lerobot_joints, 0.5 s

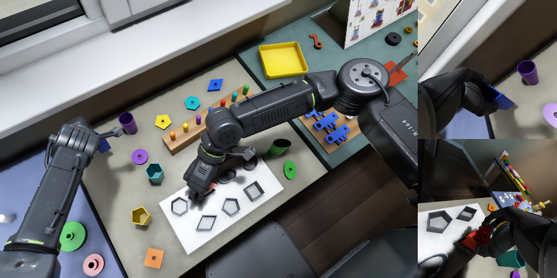R joints 84 17 -98 94 113 -53 -52, 406 84 860, 0 1 -100, -46 89 1, 39, tips 13 11 104, 24 63 105, 4 62 105, -8 36 47, -18 35 43. L joints 102 42 -120 79 72 -43 53, 664 266 890, 0 0 -100, -100 -6 0, 30, tips 13 -18 104, 20 -61 105, 5 -61 105, -8 -36 47, -18 -35 43. Torso joints 664. Base. Camera 300 172 1535, 29 -24 -93, -54 -84 5
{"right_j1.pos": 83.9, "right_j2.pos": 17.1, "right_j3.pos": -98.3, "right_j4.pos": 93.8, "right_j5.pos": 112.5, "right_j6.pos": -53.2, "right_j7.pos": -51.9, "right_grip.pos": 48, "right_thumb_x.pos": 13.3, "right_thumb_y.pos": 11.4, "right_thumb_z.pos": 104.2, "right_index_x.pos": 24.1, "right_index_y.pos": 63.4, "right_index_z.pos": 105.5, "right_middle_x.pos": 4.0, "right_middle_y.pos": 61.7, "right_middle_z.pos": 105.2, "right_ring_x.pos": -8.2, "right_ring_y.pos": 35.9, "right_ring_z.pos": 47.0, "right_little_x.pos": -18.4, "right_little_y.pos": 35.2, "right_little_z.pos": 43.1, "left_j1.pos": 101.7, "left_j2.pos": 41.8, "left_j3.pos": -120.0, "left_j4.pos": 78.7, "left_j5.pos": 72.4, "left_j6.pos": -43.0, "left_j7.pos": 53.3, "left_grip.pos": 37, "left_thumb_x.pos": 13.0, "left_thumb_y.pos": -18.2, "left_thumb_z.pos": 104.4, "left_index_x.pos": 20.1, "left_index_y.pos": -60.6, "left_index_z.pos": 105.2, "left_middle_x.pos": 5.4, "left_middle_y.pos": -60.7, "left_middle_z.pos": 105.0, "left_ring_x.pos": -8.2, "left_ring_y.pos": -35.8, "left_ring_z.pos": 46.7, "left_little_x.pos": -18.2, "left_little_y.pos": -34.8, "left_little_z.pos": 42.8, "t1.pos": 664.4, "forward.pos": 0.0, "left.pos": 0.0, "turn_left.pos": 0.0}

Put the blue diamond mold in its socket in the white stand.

{"right_j1.pos": 84.0, "right_j2.pos": 17.1, "right_j3.pos": -98.3, "right_j4.pos": 93.8, "right_j5.pos": 112.5, "right_j6.pos": -53.2, "right_j7.pos": -52.0, "right_grip.pos": 82, "right_thumb_x.pos": 13.2, "right_thumb_y.pos": 1.3, "right_thumb_z.pos": 104.2, "right_index_x.pos": 19.7, "right_index_y.pos": 79.2, "right_index_z.pos": 105.1, "right_middle_x.pos": 5.4, "right_middle_y.pos": 78.9, "right_middle_z.pos": 104.9, "right_ring_x.pos": -8.2, "right_ring_y.pos": 33.9, "right_ring_z.pos": 53.2, "right_little_x.pos": -17.9, "right_little_y.pos": 33.7, "right_little_z.pos": 48.4, "left_j1.pos": 105.6, "left_j2.pos": 51.8, "left_j3.pos": -116.4, "left_j4.pos": 92.2, "left_j5.pos": 83.8, "left_j6.pos": -40.7, "left_j7.pos": 25.0, "left_grip.pos": 18, "left_thumb_x.pos": 14.8, "left_thumb_y.pos": -35.9, "left_thumb_z.pos": 99.8, "left_index_x.pos": 19.1, "left_index_y.pos": -52.5, "left_index_z.pos": 103.2, "left_middle_x.pos": 4.8, "left_middle_y.pos": -52.7, "left_middle_z.pos": 103.0, "left_ring_x.pos": -8.5, "left_ring_y.pos": -35.2, "left_ring_z.pos": 47.2, "left_little_x.pos": -17.9, "left_little_y.pos": -34.8, "left_little_z.pos": 42.8, "t1.pos": 664.6, "forward.pos": 0.0, "left.pos": 0.0, "turn_left.pos": 0.0}
